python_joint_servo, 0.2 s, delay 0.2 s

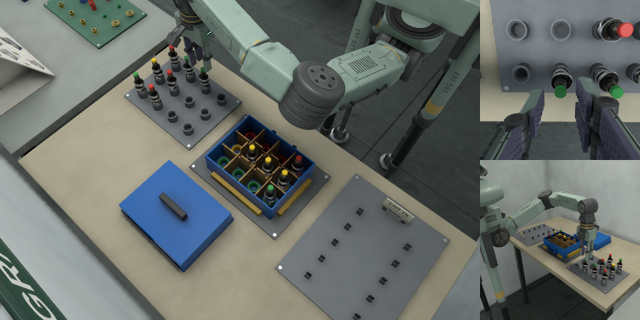R joints 7 111 81 101 68 95 -103, 461 -420 123, 0 0 -100, -13 -99 0, 31. Torso joints 583. Base. Camera 973 79 890, -38 -29 -88, -57 82 -2
arm.servo_j([0.118, 1.930, 1.413, 1.761, 1.184, 1.653, -1.791])
arm.gripper.move(0.031)
torso.move(0.583)
base.move(0.000, 0.000, 0.000)

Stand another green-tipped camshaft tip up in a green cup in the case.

arm.servo_j([0.117, 1.914, 1.434, 1.780, 1.204, 1.629, -1.799])
arm.gripper.move(0.026)
